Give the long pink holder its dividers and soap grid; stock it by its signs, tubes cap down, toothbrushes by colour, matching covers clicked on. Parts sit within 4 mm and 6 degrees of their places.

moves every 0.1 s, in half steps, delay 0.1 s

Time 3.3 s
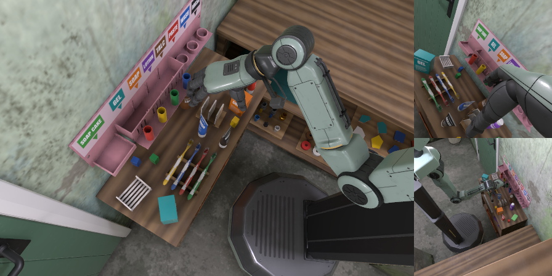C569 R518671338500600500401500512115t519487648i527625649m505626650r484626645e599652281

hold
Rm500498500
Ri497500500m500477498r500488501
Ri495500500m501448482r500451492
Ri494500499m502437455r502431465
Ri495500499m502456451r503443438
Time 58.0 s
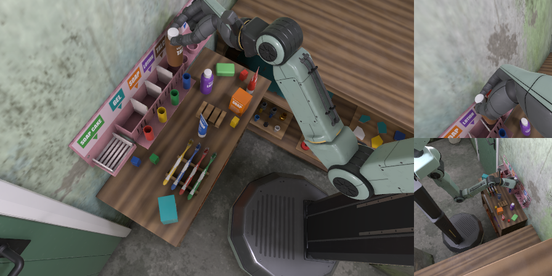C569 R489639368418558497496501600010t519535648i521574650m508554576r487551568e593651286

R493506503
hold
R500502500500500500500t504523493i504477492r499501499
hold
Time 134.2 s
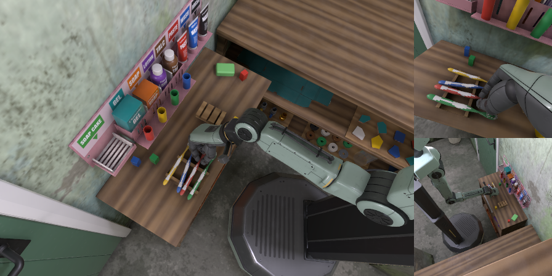C569 R509724315496594466421518559000t520546648i522567650m508552587r487549578e608653272

Rm500500496r500500497
R500496500m500500496r500500497
R500472500i501491497m500500496r500500497
R500444500502498499500m500500496r500501497
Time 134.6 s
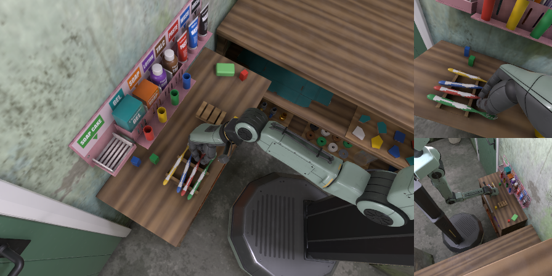C569 R509723315496594466421518559000t520547648i522568650m508552582r487549573e608653272

R495430498507494501500
R488428497516488506500m500500497r500501497
R483438497523482507500
R481450498526478508500i501492497m500501498r500501497
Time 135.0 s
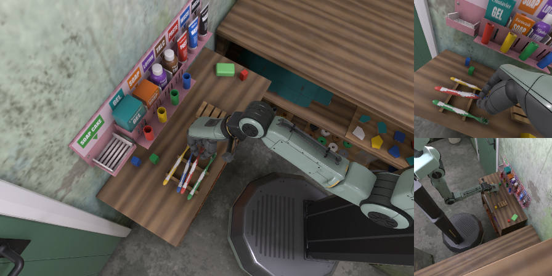C569 R508707315496597475417511555000t520547648i522567650m508552578r487550570e610653270

R480456496527476510500
R483456497529478511500
R482456495529478511500
R480456496528478509500
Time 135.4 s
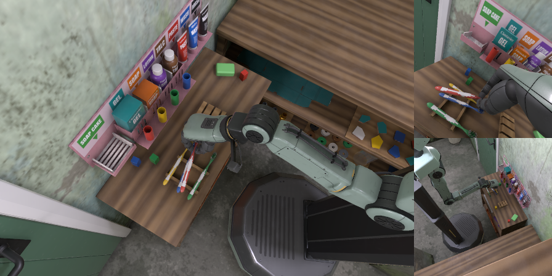C569 R503697315491600495409494540000t519547648i522567650m508553576r487551568e613653269

R481456498527478510500
R483458497527478512500
R483460497529478511500
R483458497528478509500
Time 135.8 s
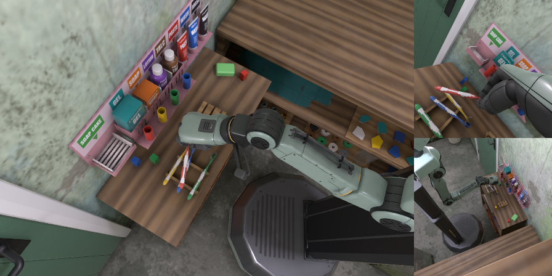C569 R499688315483597515404480521000t519547648i522567650m508553576r487551568e615652268

R483456497527478510500
R481458498527476512500
R484460499529476511500
R484460499528478509500
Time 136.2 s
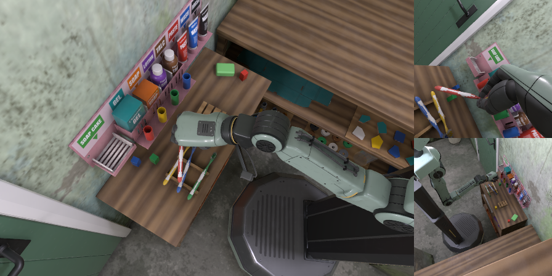C569 R494677315470589534405469495000t519547648i522567650m508553576r487551568e617652268

R484458499527478510500
R483458497527478512500
R484460499529478511500
R482460499529478511500
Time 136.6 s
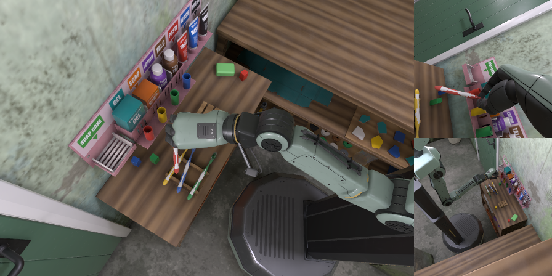C569 R490667315457577546410466472000t519547648i522567650m508553576r487551568e617652268

R483460501527478510500
R485460500527478510500
R483460501529478511500
R482460499529478511500
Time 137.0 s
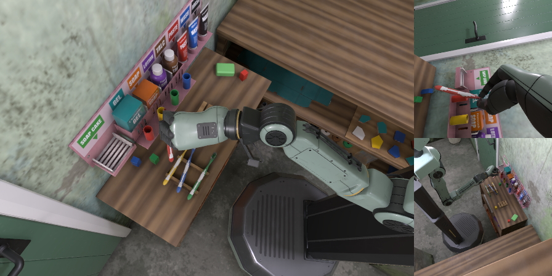C569 R486658316444565552418467453000t519547648i522567650m508553576r487551568e616652268

R483460501528478509500
R483460501528476509500
R483460501529476511500
R484462503529478511500
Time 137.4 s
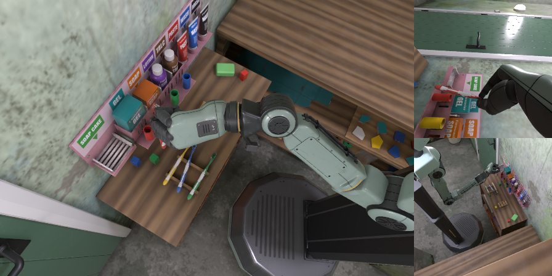C569 R481649316431548554430474433000t519547648i522567650m508553576r487551568e613653269

R484460503528478509500
R482462504527478510500
R479478507521482508500
R476494511513490505500
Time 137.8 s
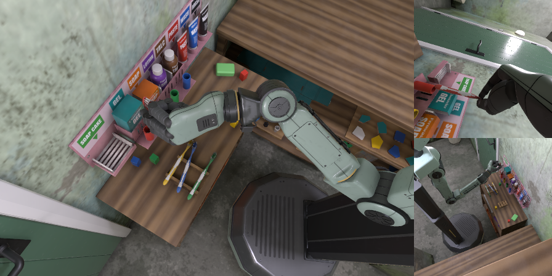C569 R477640317419531550444485418000t519547648i522567650m508553576r487551568e608653272

R480502509505496502500
R489506505503498501500
R496504502
hold
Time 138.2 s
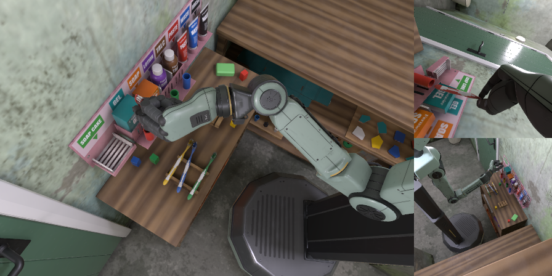C569 R473640318417527548447488416000t519547648i522567650m508553576r487551568e604653274

hold
R498502505492496497500
R497504508487492495500
R497506508492492497500
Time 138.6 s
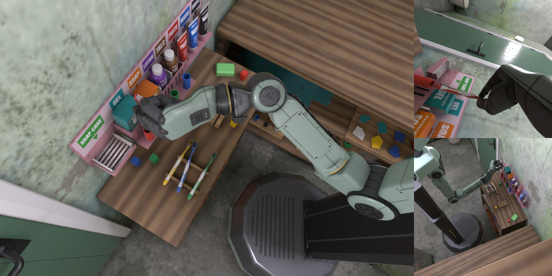C569 R473640319416530545449486415000t519547648i522567650m508553576r487551568e603653275

R499512503
R500520500
R502532499
R500548500
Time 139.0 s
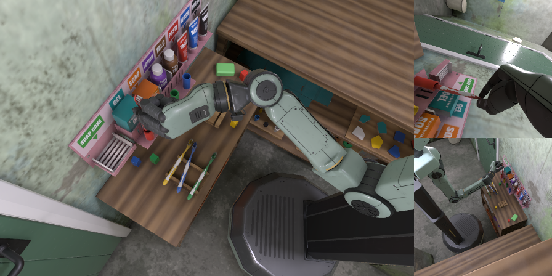C569 R473644319415532542451484414000t519547648i522567650m508553576r487551568e602652276

R500556500t502509497m500501499r500501500
R500546500
R502530499
R502516499
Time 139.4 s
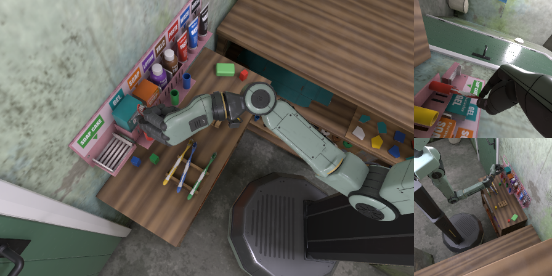C569 R473655319415532543451484414000t520547648i522568650m508554576r486551567e604653274

hold
R500502500499500498500
hold
hold
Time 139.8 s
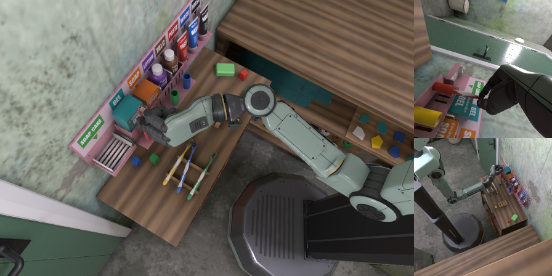C569 R473656319415532543451484414000t519547648i522568650m508554576r486552568e604653274

Rt502506498i501494498
Rt500502499i500498499
Rt500499500i500501500
hold
Rt501499500
Ri500501500
Rt501497500i500503500
Rt500496500i499504500
Rt500496500i500502500m500500502r500499502
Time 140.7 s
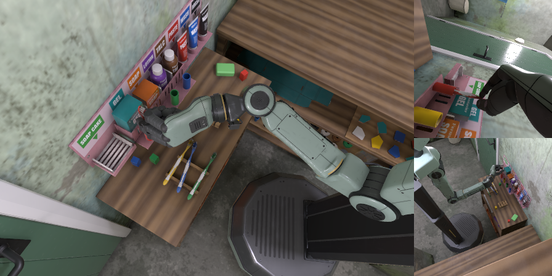C569 R473656319415532543451484414000t520544648i522571650m508554576r486552568e604653274

Rt500497500i500501500m500499506r500499506
R504498498t500498501m500498509r500497508
R522498490t500498501m500499505r500498508
R542502485t500497500i499502500m500498505r500499506
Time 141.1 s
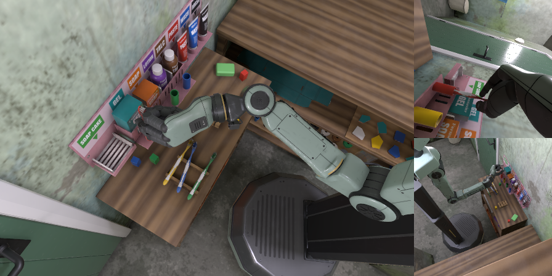C569 R473656319415532542451484414004t519540648i522573650m509553582r487550573e605653274

R557514504495502494500t500494500i499506500m499499504
R564526530491504486500t500491500i498509500m499499504
R562536553490506483500i499507500m500501503
R558544568488508479500m500501502
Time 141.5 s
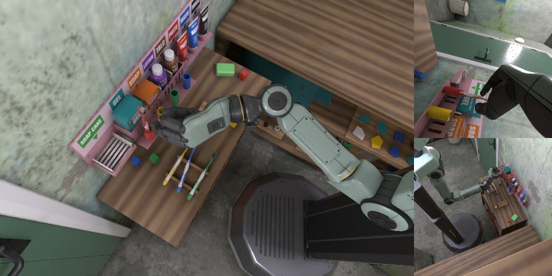C569 R485659320418538543449484415012t519534649i520579650m508551587r487549579e611653269

R556544573487508477500
R558544572487506477500
R558544572487506477500
R558544572487508477500
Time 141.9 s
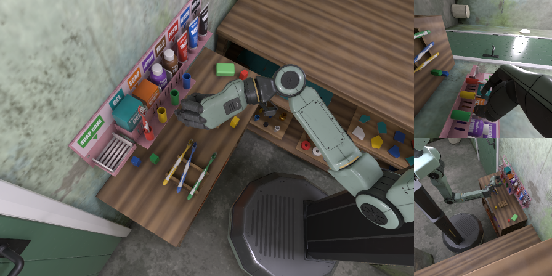C569 R498669335427554542443485419018t519530649i520582650m508552589r487549579e608653271

R558546572486508475500
R557546575486508475500
R556544573487508477500
R558544572487508477500
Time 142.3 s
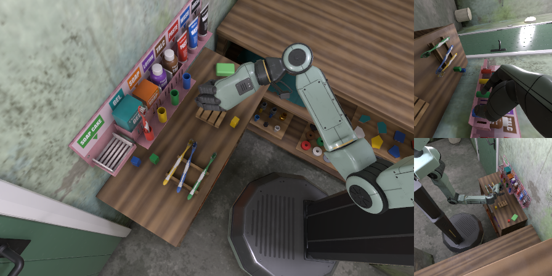C569 R512679351439569539437487424018t519530649i520582650m508552589r487549579e604652280

R558544572487508477500
R556544573487506477500
R556544573487506477500
R558544572487508477500
